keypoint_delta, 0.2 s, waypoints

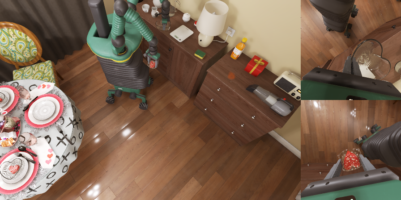R 23 1233 985, 0 100 0, -82 0 57, 62. L 134 1234 1422, 1 100 9, 9 -9 99, 4. Base. Camera 1436, 0 89 46, 100 0 0

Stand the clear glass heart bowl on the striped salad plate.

R500500500496500503504500498 L500499500499500496500500505 B502497490
